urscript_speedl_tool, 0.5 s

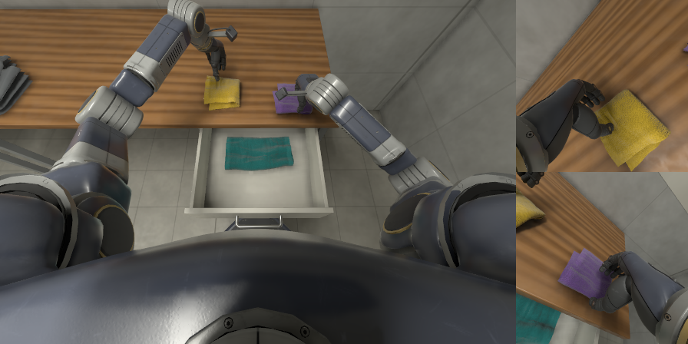R 145 507 468, 0 98 20, 0 -20 98, 59, tips 15 10 124, 21 84 125, 4 84 125, -13 84 122, -27 86 109. L -144 500 594, -2 99 -14, -17 -14 -98, 49, tips 15 -15 125, 21 -80 125, 4 -79 125, -13 -80 122, -27 -82 109. Base. Head 0 69. Camera 1378, 0 93 36, 100 0 0

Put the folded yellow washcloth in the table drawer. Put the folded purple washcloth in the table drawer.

speedl(in_tool([0.000, 0.010, 0.041, -0.01, 0.00, 0.00]), a=5) # right
rq_move(98) # right
set_thumb([0.000, 0.000, 0.000]) # right
set_index([0.000, 0.000, 0.000]) # right
set_middle([0.000, 0.000, 0.000]) # right
set_ring([0.000, 0.000, 0.000]) # right
set_little([0.000, 0.000, 0.000]) # right
speedl(in_tool([-0.006, -0.046, 0.047, -0.06, 0.00, 0.01]), a=5) # left
rq_move(123) # left
set_thumb([0.000, 0.000, 0.000]) # left
set_index([0.000, 0.000, 0.000]) # left
set_middle([0.000, 0.000, 0.000]) # left
set_ring([0.000, 0.000, 0.000]) # left
set_little([0.000, 0.000, 0.000]) # left
set_base([0.000, 0.000, 0.000])
set_head([0.00, 0.00])
